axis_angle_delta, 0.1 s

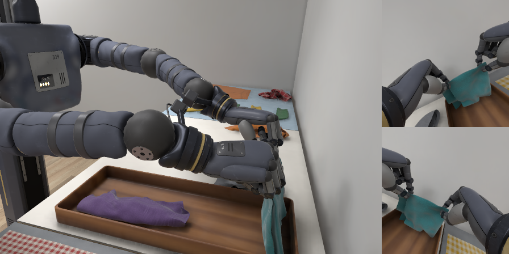R 845 -191 149, 43 39 -82, 84 17 52, 0, tips 16 38 123, 17 54 124, 7 45 63, -10 43 56, -22 42 51. L 827 -76 150, 52 -24 -82, -85 -9 -52, 0, tips 14 -39 126, 17 -53 126, 6 -45 63, -10 -43 56, -22 -42 51. Base. Camera 888 -612 401, -39 86 -34, 90 43 4

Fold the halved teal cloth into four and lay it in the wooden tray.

right position: -1.5 -0.3 -0.8; rotation: -0.22 0.97 0.00 2.6; gripper: 0.0; thumb: 0.1 1.2 -0.5; index: 0.2 -1.2 -0.5; middle: 0.0 0.0 0.0; ring: 0.0 0.0 0.0; little: 0.1 -0.1 0.1
left position: -1.5 -0.3 -0.8; rotation: -0.03 1.00 0.00 2.5; thumb: 0.2 -2.2 -0.8; index: 0.4 2.2 -0.9; middle: 0.0 0.1 0.1; ring: 0.0 0.0 0.0; little: 0.0 0.0 0.0
base: 0.0 0.0 0.0
